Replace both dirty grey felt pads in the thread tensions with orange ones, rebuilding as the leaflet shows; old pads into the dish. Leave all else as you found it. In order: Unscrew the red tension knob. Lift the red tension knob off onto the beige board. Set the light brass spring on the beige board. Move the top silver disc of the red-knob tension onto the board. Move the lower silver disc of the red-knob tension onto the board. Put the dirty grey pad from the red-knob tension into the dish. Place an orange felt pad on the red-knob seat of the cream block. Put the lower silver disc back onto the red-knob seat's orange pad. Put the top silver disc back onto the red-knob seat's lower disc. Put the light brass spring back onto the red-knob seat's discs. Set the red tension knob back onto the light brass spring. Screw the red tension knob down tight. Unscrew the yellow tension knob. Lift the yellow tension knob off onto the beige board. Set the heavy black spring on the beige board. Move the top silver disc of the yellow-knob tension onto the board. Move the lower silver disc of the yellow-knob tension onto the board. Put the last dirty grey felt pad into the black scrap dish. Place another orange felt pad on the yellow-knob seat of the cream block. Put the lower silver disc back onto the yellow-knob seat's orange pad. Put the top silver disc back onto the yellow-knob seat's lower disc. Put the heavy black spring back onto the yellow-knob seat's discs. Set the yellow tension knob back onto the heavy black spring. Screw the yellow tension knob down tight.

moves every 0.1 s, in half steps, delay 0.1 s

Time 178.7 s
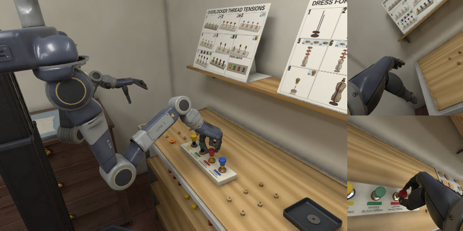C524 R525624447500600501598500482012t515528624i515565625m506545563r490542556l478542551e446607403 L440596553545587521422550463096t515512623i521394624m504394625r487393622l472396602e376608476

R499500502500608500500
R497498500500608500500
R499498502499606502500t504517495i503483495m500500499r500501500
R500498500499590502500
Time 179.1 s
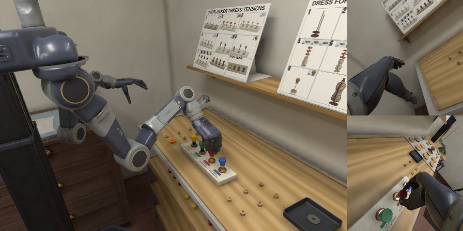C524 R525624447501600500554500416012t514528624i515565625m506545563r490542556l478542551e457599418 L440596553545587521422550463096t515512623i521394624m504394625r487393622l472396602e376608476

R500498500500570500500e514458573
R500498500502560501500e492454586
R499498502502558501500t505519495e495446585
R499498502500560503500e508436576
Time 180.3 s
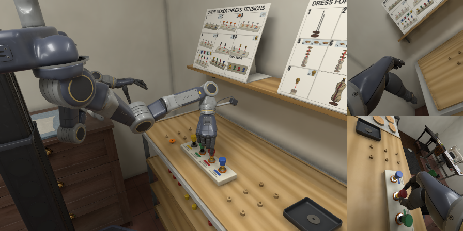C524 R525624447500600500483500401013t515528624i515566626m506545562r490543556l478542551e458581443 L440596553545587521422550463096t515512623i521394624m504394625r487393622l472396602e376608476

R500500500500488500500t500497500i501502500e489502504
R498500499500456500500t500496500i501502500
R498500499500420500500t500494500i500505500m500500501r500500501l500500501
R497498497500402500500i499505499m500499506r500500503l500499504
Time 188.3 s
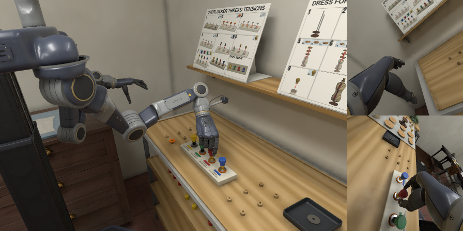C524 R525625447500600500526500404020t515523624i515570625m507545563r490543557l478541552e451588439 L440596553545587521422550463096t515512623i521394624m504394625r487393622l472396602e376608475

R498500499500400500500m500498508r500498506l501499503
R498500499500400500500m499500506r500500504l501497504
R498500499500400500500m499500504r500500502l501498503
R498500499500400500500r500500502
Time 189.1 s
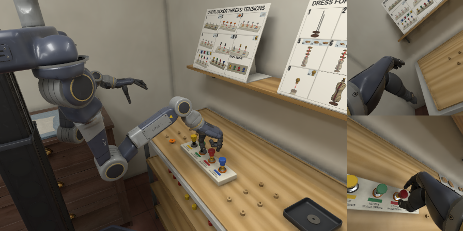C524 R525625447500600499597500524022t515521624i515573625m506543574r490540565l479538558e436607411 L440596553545587521422550463096t515512623i521394624m504394625r487393622l472396602e376608475

R500500497502402501500l500500501
R500500497502400501500l500500501
R498500499502398501500
R498500499502400501500
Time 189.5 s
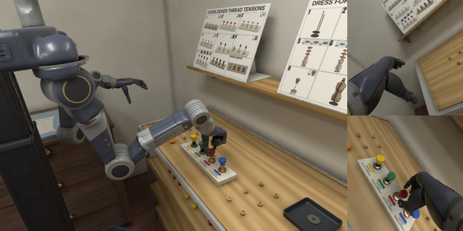C524 R525625447500600499553501585022t515521624i515573625m506543574r490540566l478539559e443606411 L440596553545587521422550463096t515512623i521394624m504394625r487393622l472396602e376608475

R501498498502400501500
R500498497500400500500
R500498497500400500500
R498498499500402500500
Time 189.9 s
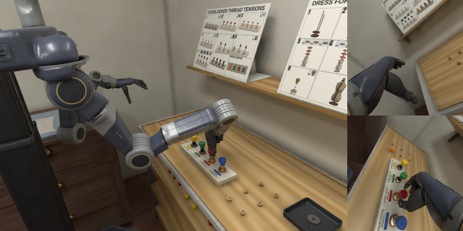C524 R525625447500600500470500595022t515521624i515573625m506543574r490540566l478539559e465596414 L440596553545587521422550463096t515512623i521394624m504394625r487393622l472396602e376608475

R498496499500420500500
R498496499500440500500e548468491
R498498499500448500500e547472467
R498500499500450500500e550468454
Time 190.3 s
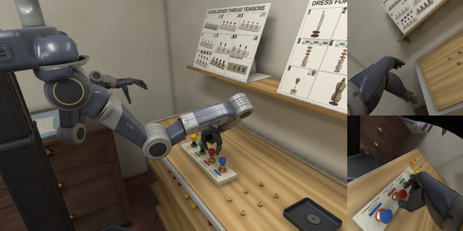C524 R525624447501600500426501567022t515521624i515573625m506543574r490540566l478539559e477589410 L440596553545587521422550463096t515512623i521394624m504394625r487393622l472396602e376608475

R498500499500448500500e552460461
R498500499502450501500e546458474
R500500497502470501500
hold
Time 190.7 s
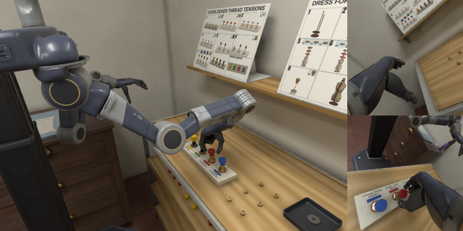C524 R525625447500600500408500539022t515521624i515573625m506543574r490540566l478539559e486581404 L440596553545587521422550463096t515512623i521394624m504394625r487393622l472396602e376608475

hold
R496498499500502500500t500505500i500495500
R497498500500504500500
R498500499498504499500i500495500
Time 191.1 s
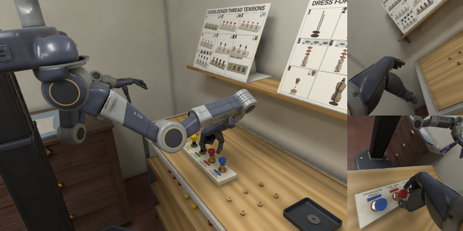C524 R525625447500600500408500539019t515523624i515571625m506543574r490540566l478539559e486581404 L440596553545587521422550463096t515512623i521394624m504394625r487393622l472396602e376608475

R498500499498504499500t500504500i500495500
R498498499500506500500i500495500
Rt500504500i500495500
R498500499500504500500t500503499i500495499
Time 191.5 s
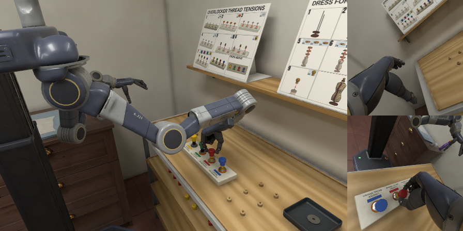C524 R525625447500600500410500543013t515527624i515567626m506543574r490540566l478539559e485582404 L440596553545587521422550463096t515512623i521394624m504394625r487393622l472396602e376608475

R498500499500508500500t501509498i502489497m500500497r500500498l501501498
R498498499500516500500t502516495i503483494r500500497
R498498499500530500500m500500497l501501497
R498498499501554498500t502517495i502483494m500500497r500500497
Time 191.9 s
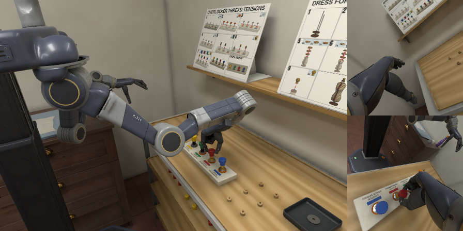C524 R525625447500600499416500555011t515528624i516565625m506543571r490540564l479540557e483585403 L440596553545587521422550463096t515512623i521394624m504394625r487393622l472396602e376608475

R498498499501576498500m500500497r500500497l500500498
R498498499500594500500i502483495m500500497l500500498
R498498499500604500500t503517495m500500497r500500497l500500498
R497498500500606500500
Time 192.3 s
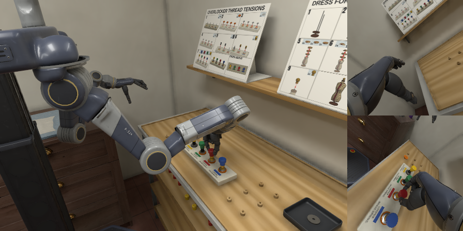C524 R525625447500600500460500592011t514528624i516565625m506543568r490540561l479540555e474594399 L440596553545587521422550463096t515512623i521394624m504394625r487393622l472396602e376608475

R497498500500608500500m500500497r500501497l500501498
R497498500500608500500
R497500500500608500500m500500497r500501498l500501498
R497500500500608500500
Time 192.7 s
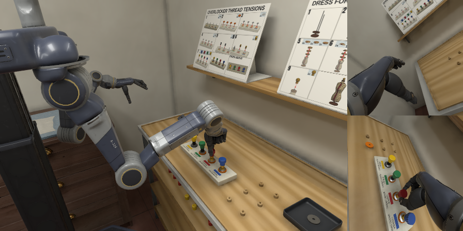C524 R525625447499600500541500591011t515528624i516565625m506543565r490541558l478541553e455605398 L440596553545587521422550463096t515512623i521394624m504394625r487393622l472396602e376608475

R497498500498606499500
R496500502498604499500m500502499r500501499l500501499
R496500502498604499500
R499500502498604499500
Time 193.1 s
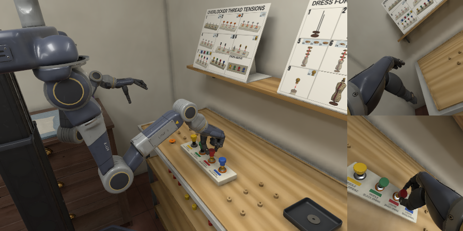C524 R525625447500600500595500533012t515528624i516565626m506545563r490542557l478542551e443608398 L440596553545587521422550463096t515512623i521394624m504394625r487393622l472396602e376608475

R499500502499606502500r499501499
R499498502499608502500
R499500502497608500500
R499498502497608500500
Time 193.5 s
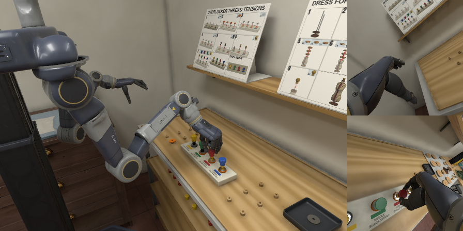C524 R525625447500600501583500445012t514528624i516565625m506545563r490543556l478542551e451604410 L440596553545587521422550463096t515512623i521394624m504394625r487393622l472396602e376608475

R499498502499606502500
R499498502499590502500
R500496500499570502500t505517496e519458569
R500496500499560502500e497456580
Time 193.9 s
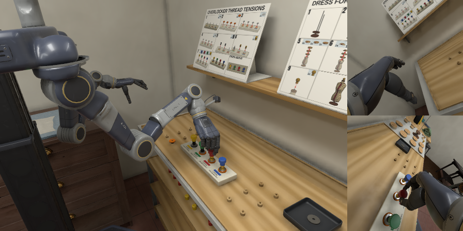C524 R525625447501600501529500404013t513527624i516564625m506545563r490543556l478542551e458595425 L440596553545587521422550463096t515512623i521394624m504394625r487393622l472396602e376608475

R499498502499556502500e496448581
R499498502499558502500t507519495i502485495e506438576
R499498502499556502500e515436563
R497498503499532502500
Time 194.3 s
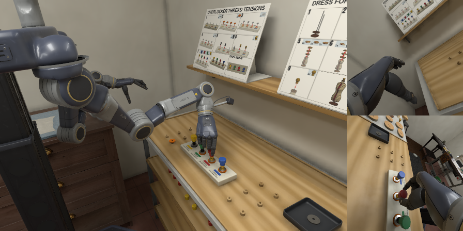C524 R525625446501600500490500400013t514527624i516564625m506545563r490543556l478542551e458587437 L440596553545587521422550463096t515512623i521394624m504394625r487393622l472396602e376608475

R499498502
R500498500502500501500
hold
Rt502512497i501488497
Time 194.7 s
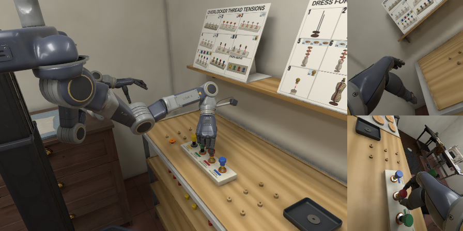C524 R525625447500600500481500402012t516528624i515565625m506545563r490543556l478542551e459582441 L440596553545587521422550463096t515512623i521394624m504394625r487393622l472396602e376608475

R500498500500496500500t500504499i500496499
Rt500499500i500501500
R499500502499494502500t500498500i500502500
R499500502500484503500t501497500i501503500e489502504
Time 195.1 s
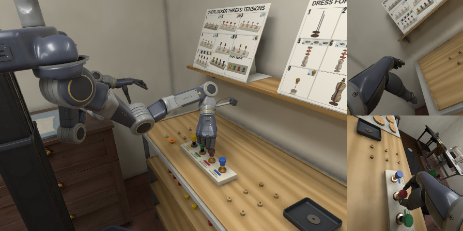C524 R525625447501600500482500402015t515527625i515567626m506545563r490543556l478542551e459583441 L440596553545587521422550463096t515512623i521394624m504394625r487393622l472396602e376608475

R497500500502450501500t501496500i501504500m500500501r500500501e456524499
R497498500500416500500t500495500i500505500m500499505r500498503l500500503
R496498499498402499500m500499506r500498506l501498505
R498498499500400500500m500500506r500499504l501497506
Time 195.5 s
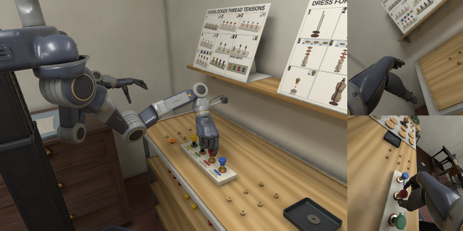C524 R525625447500600500537500407022t515522624i515572626m506544567r490541559l478542554e447593436 L440596553545587521422550463096t515512623i521394624m504394625r487393622l472396602e376608475

R498498499500402500500m500500506l500499503
R498500499500402500500m500499505r500500502l500500502
R498500499500400500500m500500502l500500502
R498498499500400500500i500499500m500500502r500500502
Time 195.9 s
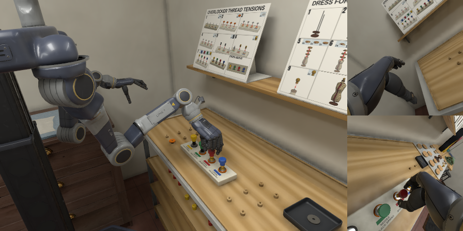C524 R525625447500600500591500459023t515521624i515573626m506544573r490541563l478540557e438603420 L440596553545587521422550463096t515512623i521394624m504394625r487393622l472396602e376608475

R500500497500402500500r500500502
R500500497500402500500r500500502l501500501
R498500499502402501500r500500502
R498500499502402501500l501499501
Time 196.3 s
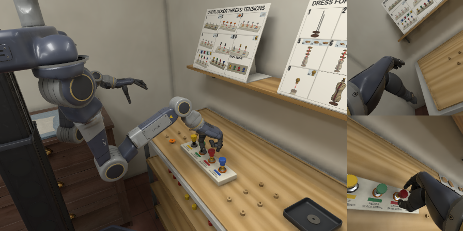C524 R525625447500600499594501533023t515521624i515573626m506544574r490541565l479540559e437607409 L440596553545587521422550463096t515512623i521394624m504394625r487393622l472396602e376608475

R500500497502400501500r500500501
R500500497502400501500
R501500498503400500500
R500500500502400501500
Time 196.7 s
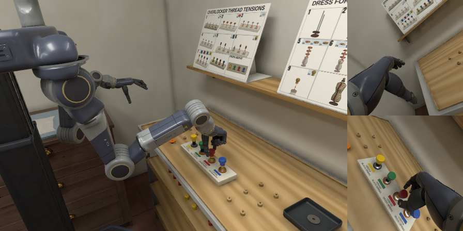C524 R525625447500600499545500589023t515521624i515573626m506544574r490540566l479539560e447604411 L440596553545587521422550463096t515512623i521394624m504394625r487393622l472396602e376608475

R498498499502400501500
R500496497500400500500
R500498497500402500500
R500498497500406500500e576454510
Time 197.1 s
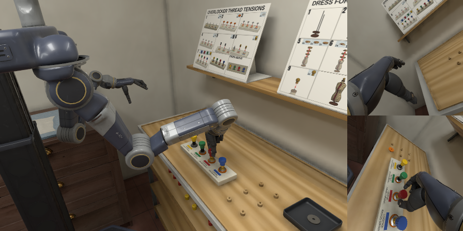C524 R525625447501600500480500598023t515521624i515573626m506544574r490540566l479539560e461599413 L440596553545587521422550463096t515512623i521394624m504394625r487393622l472396602e376608475

R500498497500422500500
R497496500500440500500e548466494
R497496500500446500500e547470467
R498498499500446500500e553468453
